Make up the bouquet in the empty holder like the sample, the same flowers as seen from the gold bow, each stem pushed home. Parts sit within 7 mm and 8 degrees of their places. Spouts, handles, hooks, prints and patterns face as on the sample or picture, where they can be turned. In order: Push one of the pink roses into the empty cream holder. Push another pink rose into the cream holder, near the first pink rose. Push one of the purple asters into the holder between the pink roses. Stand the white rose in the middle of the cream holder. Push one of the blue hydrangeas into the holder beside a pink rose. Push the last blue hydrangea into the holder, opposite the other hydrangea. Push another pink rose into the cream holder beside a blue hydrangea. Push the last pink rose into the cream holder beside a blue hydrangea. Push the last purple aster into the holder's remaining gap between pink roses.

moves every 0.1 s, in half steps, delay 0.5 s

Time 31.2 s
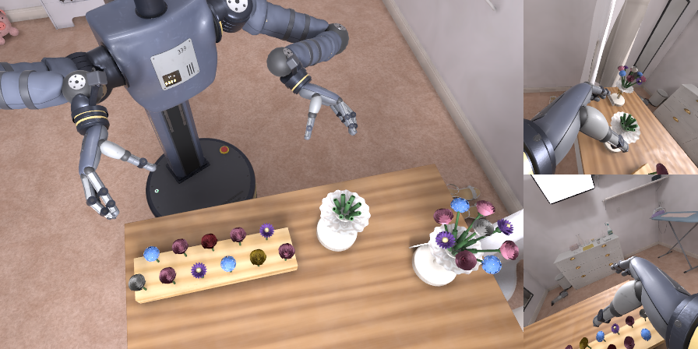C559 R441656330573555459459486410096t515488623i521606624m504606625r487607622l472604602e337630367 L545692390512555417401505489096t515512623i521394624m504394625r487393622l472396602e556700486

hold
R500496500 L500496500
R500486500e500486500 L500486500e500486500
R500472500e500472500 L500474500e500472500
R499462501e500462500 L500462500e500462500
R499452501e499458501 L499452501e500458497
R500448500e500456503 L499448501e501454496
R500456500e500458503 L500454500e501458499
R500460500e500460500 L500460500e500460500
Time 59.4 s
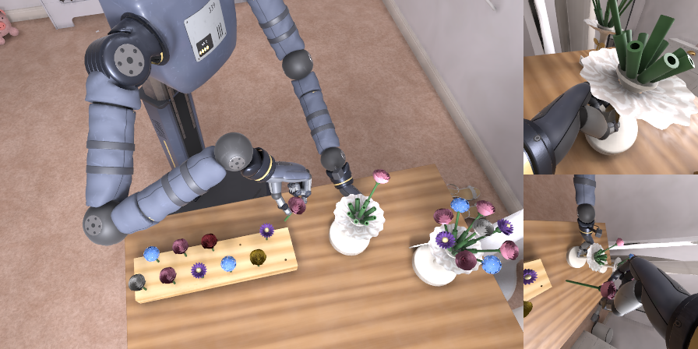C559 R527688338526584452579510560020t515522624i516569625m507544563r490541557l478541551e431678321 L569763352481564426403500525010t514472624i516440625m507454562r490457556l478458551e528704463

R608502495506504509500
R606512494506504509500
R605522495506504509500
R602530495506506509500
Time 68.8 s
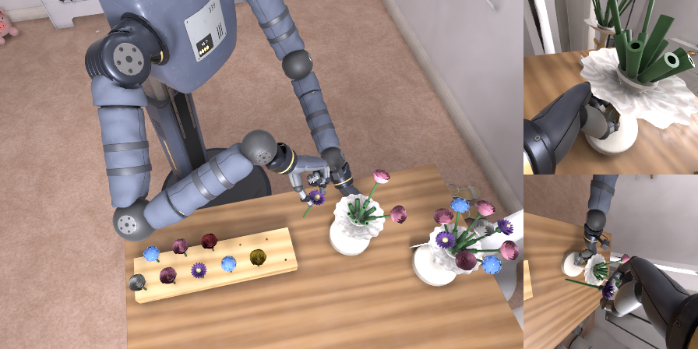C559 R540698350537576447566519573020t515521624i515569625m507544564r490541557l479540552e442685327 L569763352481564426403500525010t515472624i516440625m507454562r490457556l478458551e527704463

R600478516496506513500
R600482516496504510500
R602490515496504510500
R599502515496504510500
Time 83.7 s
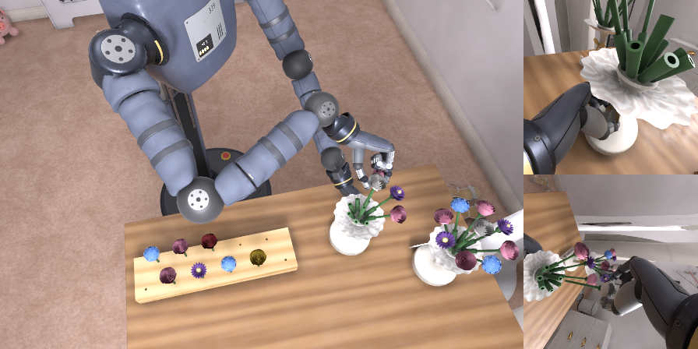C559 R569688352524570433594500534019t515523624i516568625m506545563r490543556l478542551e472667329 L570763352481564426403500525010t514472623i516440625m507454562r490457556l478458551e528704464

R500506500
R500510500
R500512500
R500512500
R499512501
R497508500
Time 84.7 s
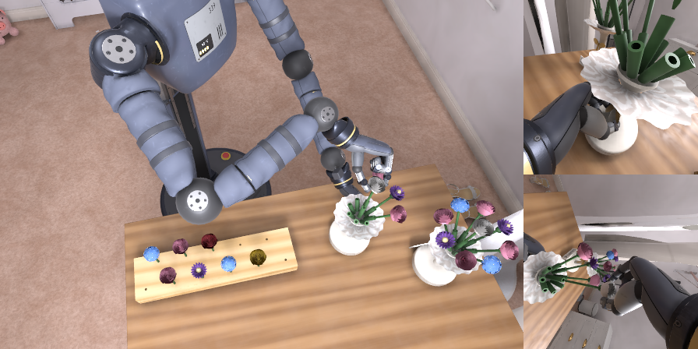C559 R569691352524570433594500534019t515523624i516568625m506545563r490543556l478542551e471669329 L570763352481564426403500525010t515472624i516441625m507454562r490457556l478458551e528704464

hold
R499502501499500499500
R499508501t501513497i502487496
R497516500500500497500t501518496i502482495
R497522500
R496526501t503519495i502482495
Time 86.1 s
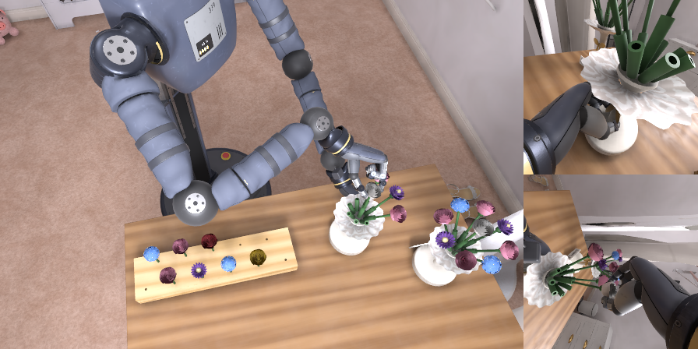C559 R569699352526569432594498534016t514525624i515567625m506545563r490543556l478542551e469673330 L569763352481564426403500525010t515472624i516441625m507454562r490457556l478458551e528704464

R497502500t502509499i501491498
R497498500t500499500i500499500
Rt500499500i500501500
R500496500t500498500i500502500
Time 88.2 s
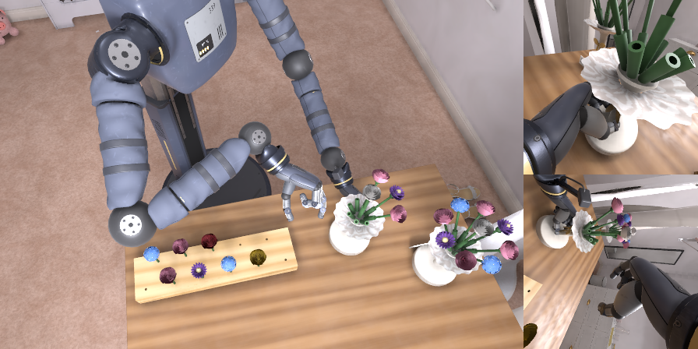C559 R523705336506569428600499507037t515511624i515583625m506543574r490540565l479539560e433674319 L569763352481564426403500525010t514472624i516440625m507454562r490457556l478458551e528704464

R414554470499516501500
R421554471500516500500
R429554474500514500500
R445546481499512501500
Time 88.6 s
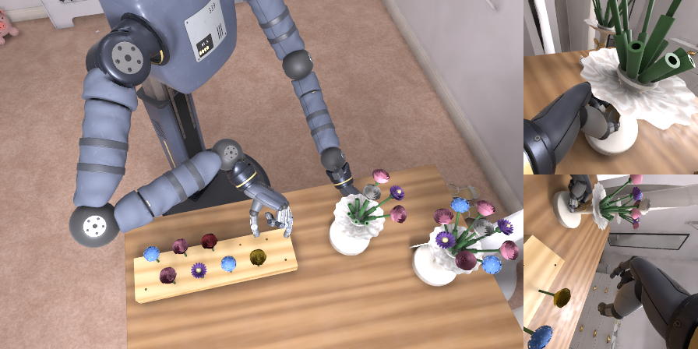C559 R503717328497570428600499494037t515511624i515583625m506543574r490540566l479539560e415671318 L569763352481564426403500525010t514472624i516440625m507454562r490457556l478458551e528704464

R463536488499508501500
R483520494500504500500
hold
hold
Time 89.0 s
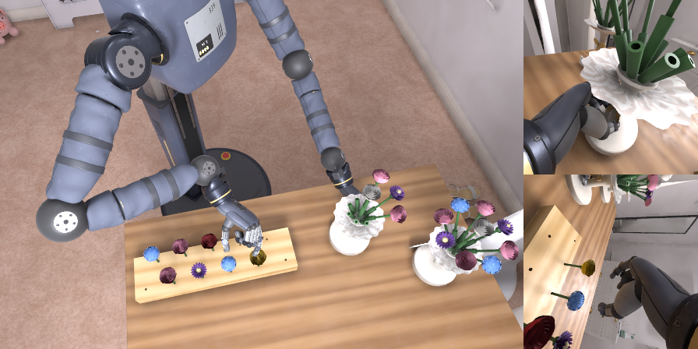C559 R485729322488569429599499483037t515511624i515583625m506543574r490540566l479539560e403666319 L569763352481564426403500525010t514472624i516440625m507454562r490457556l478458551e528704464

hold
R500520503t500505500i500494500
R499540504e513518504
R499540504501500501500t500505500i500495500
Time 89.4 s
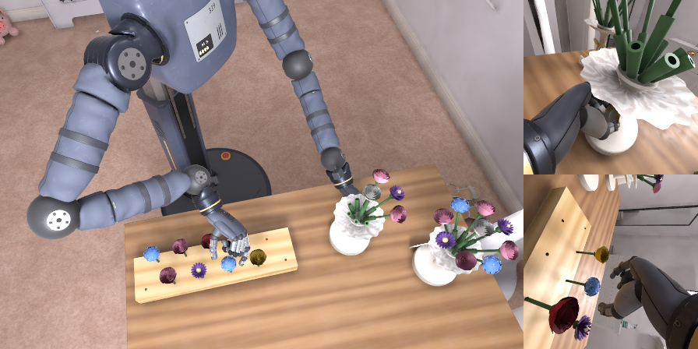C559 R480734320485569429598499479037t515511624i515583625m506543574r490540566l479539560e401666320 L570763352481564426403500525010t514472624i516440625m507454562r490457556l478458551e528704464

R500528500t500504500i500495500
R499516501i500495500
Rt500503500i500495500
Rt500504500i500495500
R500496500i500495500
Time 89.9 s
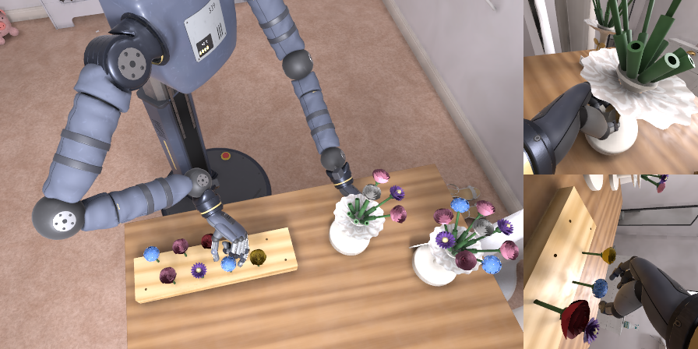C559 R480740321485569430598500479030t515516624i515577625m506543574r490540566l479539560e403669320 L570763352481564426403500525010t514472624i516440625m507454562r490457556l478458551e528704464

R500480500t500502500i500498500
R500458500t500506499i501494499m500501498r500500498l500500498
R500430503t500509499i501491498m500500497r500500497l501500497
R503414509497498500500m500500497r500500497
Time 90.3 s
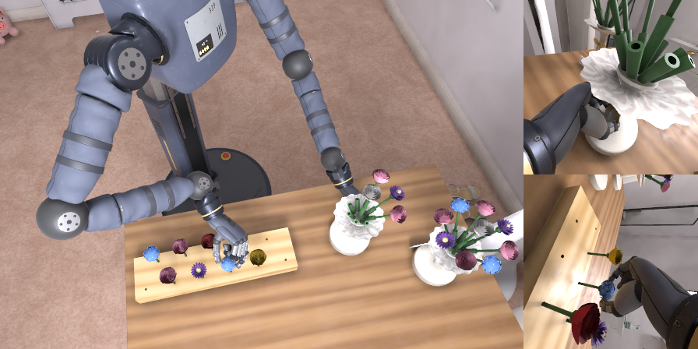C559 R480742321485570430598500479024t515519624i515572625m506543574r490540566l479539560e403670321 L569763352481564426403500525010t514472624i516440625m507454562r490457556l478458551e528704464

R522422534493486501500t501510499i501490498m500500497r500500497l501501497
R545442563487476504500m500500497r500500497
R557456578484472504500i501490498m500500497r500500497l500500498e555550505
R559466582484470504500m500500497r500500497l500500498e565554509
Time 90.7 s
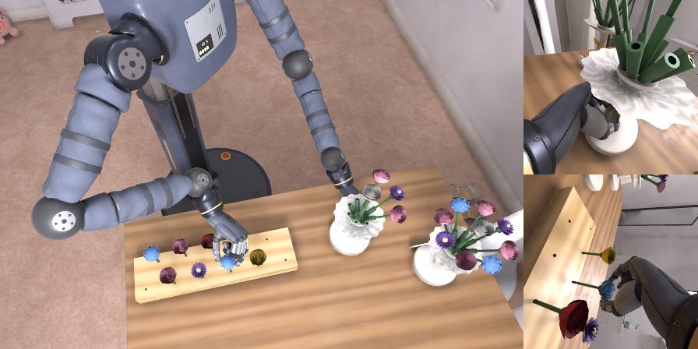C559 R480733321485570430598500479022t515520624i515571625m506544572r490540564l479539558e402666319 L569763352481564426403500525010t514472624i516440625m507454562r490457556l478458551e528704464

R560468581483470506500e568558512
R563468578484470507500m500500497r500501497l500501498e576554515
R567470574486470506500e580542516
R573472568484470504500e582534518
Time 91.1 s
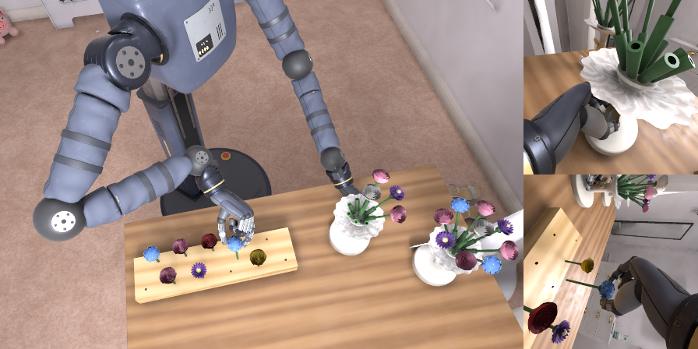C559 R489719332495563423600501494020t515521624i515570625m506543568r490540561l479540555e407670319 L569763352481564426403500525010t514472624i516440625m507454562r490457556l478458551e528704464

R579474563484468504500t500509498m500501498r499501499l500501499e582524518
R580472559486468506500e583514516
R583472553487470504500e582504515
R587474549486470503500m500501500r500502499e578494513
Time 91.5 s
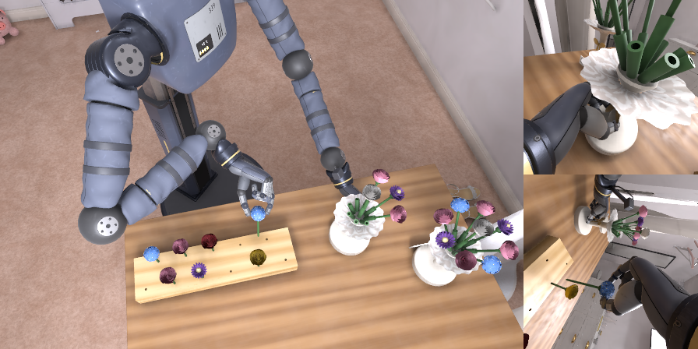C559 R504712349511554417598506517019t515522624i515569625m506543565r491541557l479540552e424681323 L569763352481564426403500525010t514472624i516440625m507454562r490457556l478458551e528704464

R589476545484468504500
R589476542486468506500
R590476540487470504500
R590478537487470504500
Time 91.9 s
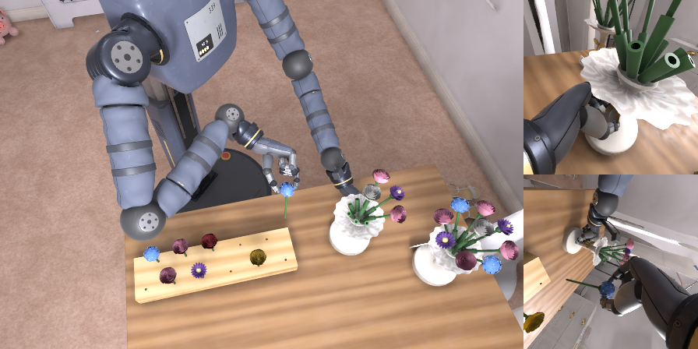C559 R522706362529545416591513538019t515522624i515569625m506544563r490542557l478541551e443685327 L569763352481564426403500525010t514472624i516440625m507454562r490457556l478458551e528704464

R586482533487470504500
R578488525489474503500e548468506
R554502512493482501500
R530514499496490501500
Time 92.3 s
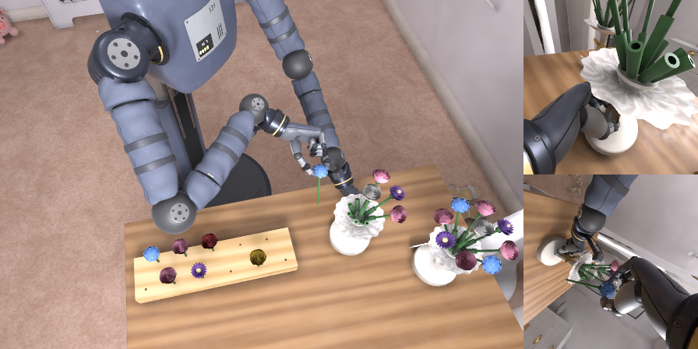C559 R543700371547537420580522556019t515523624i515569625m506545563r490543556l478541551e459681330 L570763352481564426403500525010t514472624i516440625m507454562r490457556l478458551e528704464

R511512497499494501500
R501504499
hold
hold
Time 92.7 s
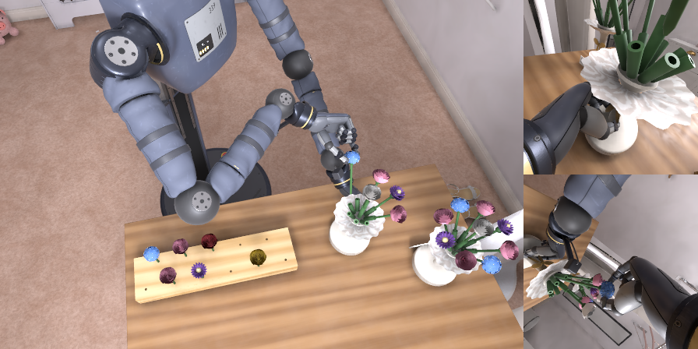C559 R560698377560531426568529567019t515523624i515569625m506545563r490543556l478541551e469676332 L570763352481564426403500525010t514472624i516440625m507454562r490457556l478458551e528704464

hold
R500504497
R501508493
R500510492
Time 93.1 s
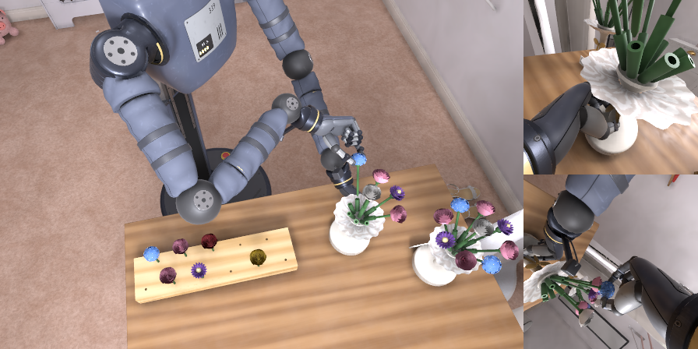C559 R562700377562531428566530569019t515523624i515569625m506545563r490543556l478541551e469675332 L570763352481564426403500525010t514472624i516440625m507454562r490457556l478458551e528704464

R499508493
hold
R500502500
hold
hold
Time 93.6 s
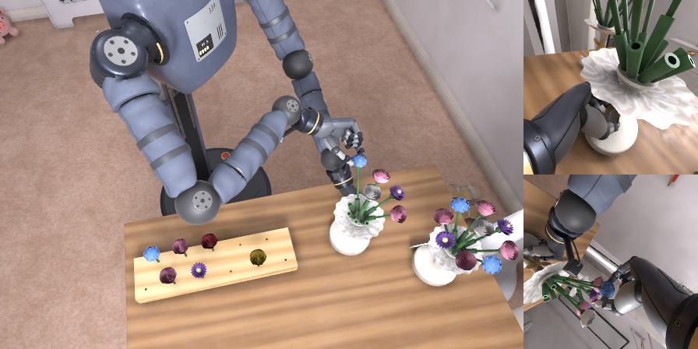C559 R562701375562531428566530569019t515523624i515569625m506545563r490543556l478541551e468676332 L570763352481564426403500525010t514472624i516440625m507454562r490457556l478458551e528704464

hold
R499502499t501513497i502487497
R499508496t502518496i503482495
R500514492
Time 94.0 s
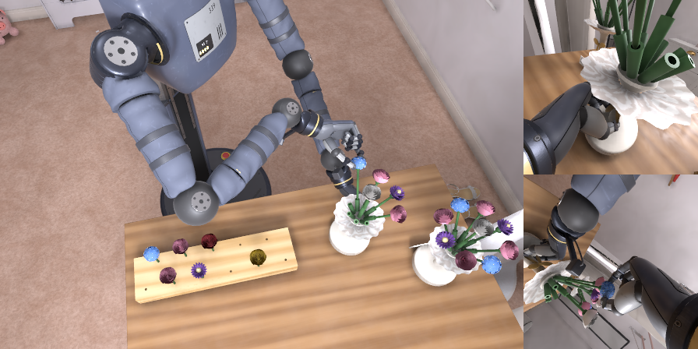C559 R562702375562531428566530569019t515523624i515569625m506545563r490543556l478541551e468676332 L570763352481564426403500525010t514472624i516440625m507454562r490457556l478458551e528704464

R501518490t502519495i503480494
R503522486
R503526483
R503526483
R502524484
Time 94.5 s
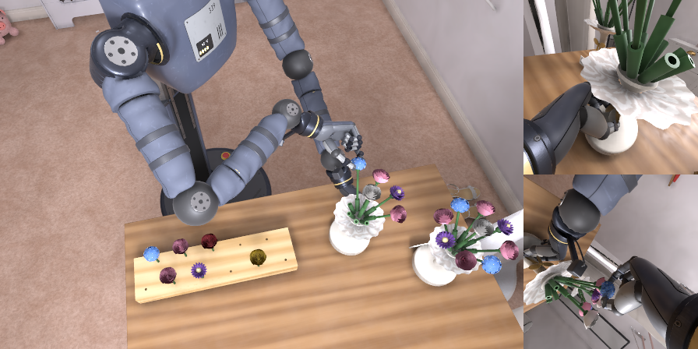C559 R562703374562531428566530569017t514524624i515568625m506545563r490543556l478541551e467677331 L569763352481564426403500525010t514472624i516440625m507454562r490457556l478458551e528704464

R502520487t504517496
R501516490
hold
hold
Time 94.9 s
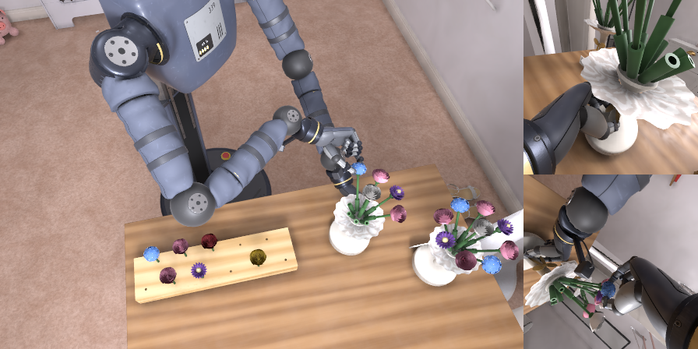C559 R563707372562531428566529569016t513525623i515568625m506545563r490543556l478541551e466678331 L569763352481564426403500525010t514472624i516440625m507454562r490457556l478458551e528704464

R499508493499502501500
hold
Rt506517496
hold
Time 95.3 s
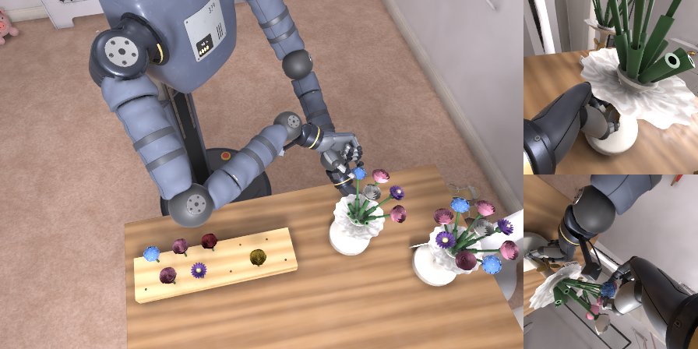C559 R563709371562531428566529569016t513525624i515567625m506545563r490543556l478541551e465679331 L569763352481564426403500525010t514472624i516440625m507454562r490457556l478458551e528704463

R500506494t504513497i502486496
R499502496t501505499i501495499
R497498497t499499500i500501500
R499498499500500500500t499498500i500502500
R500496500t500497500i500502500
R497484508t500497500i500503500
R493468516t501488500i500512500m500499505r500498503l500499502
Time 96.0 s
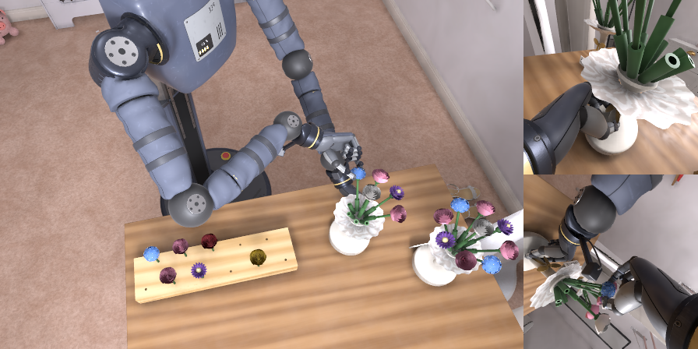C559 R563709371562531427566530569016t514525624i515567625m506545563r490543556l478541551e465679331 L569763352481564426403500525010t514472624i516440625m507454562r490457556l478458551e528704463

R483452520501508499500t502490500i501512500m500500506l500498505e517490503
R470444515504518496500i501508500m500500506r500498506l500499504e516494507
R452466488506526494500i500502500m500500505r500500504e492508500
R440494456507532493500m500499505r500500503l501500502e463518491
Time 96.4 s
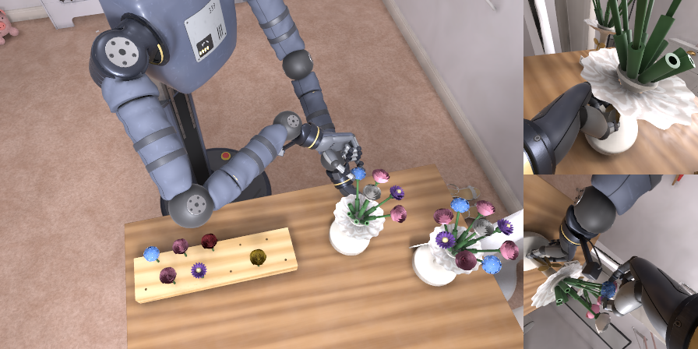C559 R563709371561531427566530569022t513521624i515571625m506545563r490543556l478541551e465678331 L570763352481564426403500525010t514472624i516440625m507454562r490457556l478458551e528704464

R435514437509536492500r500500502e451522487
R438520434507536490500t500500501r500500502l500500502e449520488
R441526437506536492500m500500501r500500502l500500502e449520491
R441526440507536493500r500500502e451518493
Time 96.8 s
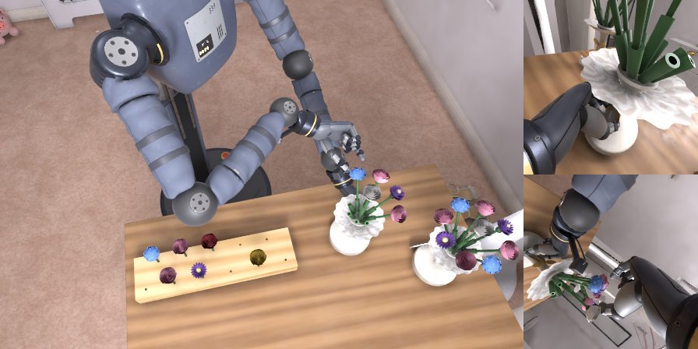C559 R558699374556531423572527563037t515512624i515583625m506545569r490541561l478540556e466678332 L570763352481564426403500525010t514472624i516440625m507454562r490457556l478458551e528704464

R437528444507536493500e451516493
R433526446507534493500r500499501e449514494
R430524451507534493500l501499501e451512495
R425526456509536492500e452512497
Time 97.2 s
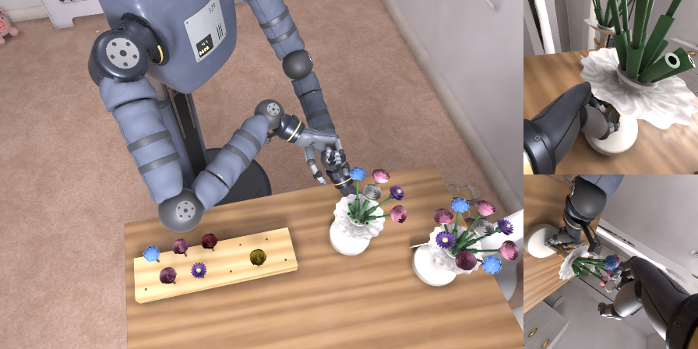C559 R544702360536534413588519544037t515511624i515583625m506544574r490541564l478540558e455682329 L570763352481564426403500525010t514472624i516440625m507454562r490457556l478458551e528704464

R423524461509536492500e452512500
R420522467507534493500e450510501
R418522471507534493500e452506502
R417522472507536493500e453504501
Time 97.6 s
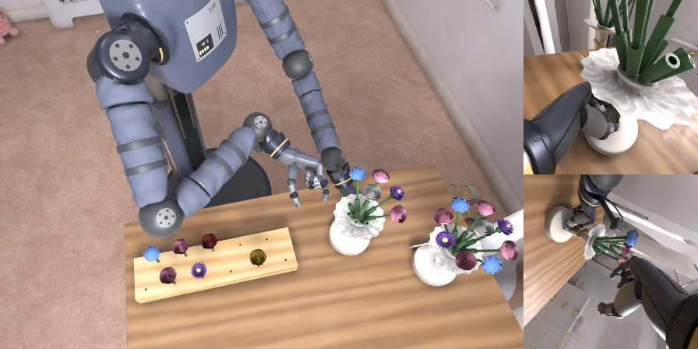C559 R529708347514538409597512520037t515511625i515583625m506544574r490540566l478540559e444685327 L570763352481564426403500525010t514472624i516440625m507454562r490457556l478458551e528704464

R415520477507536493500
R414520481507536493500
R414518481507536493500
R414518484507534493500
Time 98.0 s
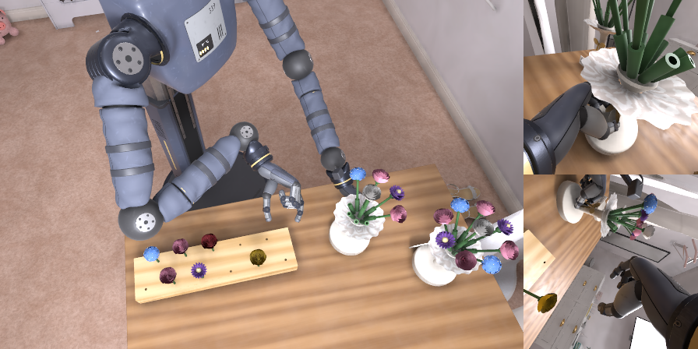C559 R511714339493544410600505494037t515511625i515583625m506544574r490540566l479539560e432687327 L570763352481564426403500525010t514472624i516440625m507454562r490457556l478458551e528704464

R414518487507534493500e432510522
R411516489507536493500e415524542
R408516489507536493500e411520549
R410518488507534493500e415508545
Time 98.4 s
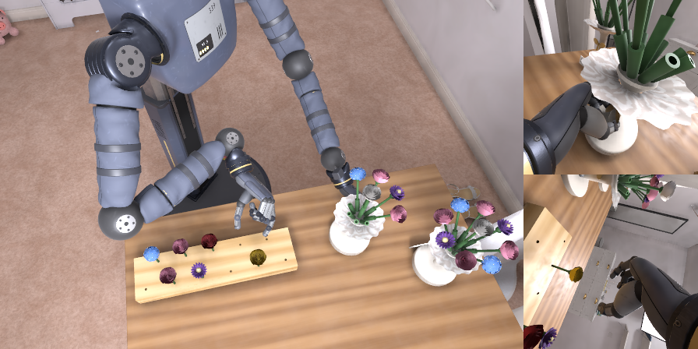C559 R491719334472550418595500468037t515511625i515583625m506544574r490540566l479539560e421687327 L570763352481564426403500525010t514472624i516440625m507454562r490457556l478458551e528704464

R411518489507534493500e422496538
R411518489507534493500e429486531
R412518488507534493500e430480532
R412520488507536493500e426484545
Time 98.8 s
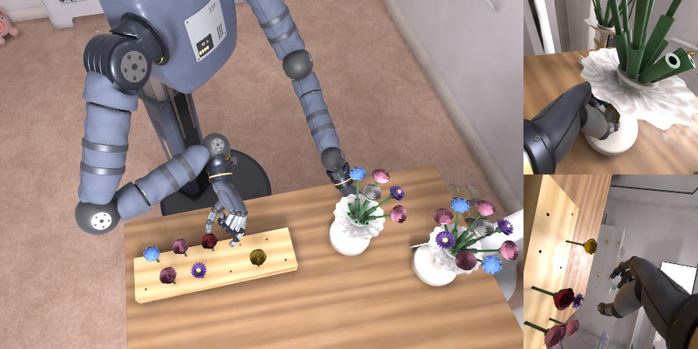C559 R471723331455557431583498444037t515511625i515583625m506544574r490540566l479539560e404690335 L570763352481564426403500525010t514472624i516440625m507454562r490457556l478458551e528704464

R412520488507534493500e426486559
R419520489507532493500e432492570
R435518491506526494500e447496566
R453516493503518497500e466500553
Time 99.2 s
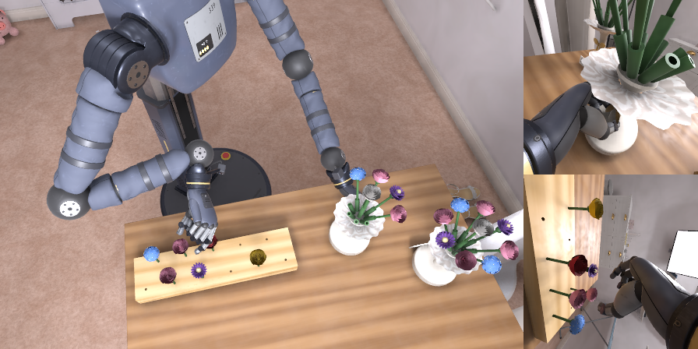C559 R451727329443564448565498424037t515511625i515583625m506544574r490540566l479539560e387687342 L569763352481564426403500525010t514472624i516440625m507454562r490457556l478458551e528704464

R476510496501510499500e483502531
R492504500
hold
hold
